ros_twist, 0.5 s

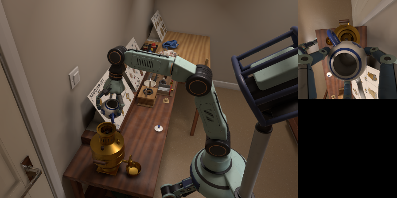R 473 -139 384, 16 16 -97, 55 -83 -5, 93, tips 0 -56 146, 47 27 147, -46 27 147. Base. Camera 474 652 1039, -17 -78 -61, -98 17 6

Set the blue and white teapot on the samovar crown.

twist: {linear: {x: 0.034, y: 0.055, z: 0.000}, angular: {x: 0.33, y: 0.11, z: -0.63}}
gripper: {position: 0.078}
thumb: {thumb_x: 0.000, thumb_y: 0.000, thumb_z: 0.000}
index: {index_x: 0.000, index_y: 0.000, index_z: 0.000}
middle: {middle_x: 0.000, middle_y: 0.000, middle_z: 0.000}
cmd_vel: {linear: {x: 0.000, y: 0.000}, angular: {z: 0.000}}
